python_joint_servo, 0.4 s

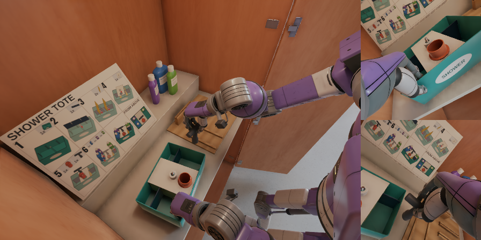R joints 55 10 -49 123 4 -113 50, 440 2 221, 5 -2 -100, 100 2 5, 14, tips 16 31 124, 22 61 125, 4 59 125, -12 56 122. L joints -2 22 0 134 11 -71 16, 358 224 79, 7 0 -100, -100 1 -7, 1, tips 15 -38 125, 21 -54 126, 4 -53 125, -13 -51 122. Torso joints 483. Base. Camera 257 346 697, 39 -55 -74, -86 -51 -7
right.servo_j([0.966, 0.174, -0.852, 2.143, 0.065, -1.970, 0.866])
right.gripper.move(0.014)
right.move_thumb(0.016, 0.031, 0.124)
right.move_index(0.022, 0.061, 0.125)
right.move_middle(0.004, 0.059, 0.125)
right.move_ring(-0.012, 0.056, 0.122)
left.servo_j([-0.030, 0.375, -0.003, 2.343, 0.184, -1.234, 0.271])
left.gripper.move(0.001)
left.move_thumb(0.015, -0.038, 0.125)
left.move_index(0.021, -0.054, 0.126)
left.move_middle(0.004, -0.053, 0.125)
left.move_ring(-0.013, -0.051, 0.122)
torso.move(0.483)
base.move(0.000, 0.000, 0.000)

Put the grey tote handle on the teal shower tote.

right.servo_j([1.109, -0.043, -1.023, 1.860, 0.056, -1.924, 0.999])
right.gripper.move(0.000)
right.move_thumb(0.014, 0.049, 0.118)
right.move_index(0.021, 0.051, 0.122)
right.move_middle(0.004, 0.054, 0.123)
right.move_ring(-0.012, 0.053, 0.121)
left.servo_j([-0.031, 0.375, -0.003, 2.342, 0.185, -1.232, 0.271])
left.gripper.move(0.000)
left.move_thumb(0.016, -0.054, 0.119)
left.move_index(0.020, -0.046, 0.122)
left.move_middle(0.004, -0.050, 0.123)
left.move_ring(-0.012, -0.046, 0.120)
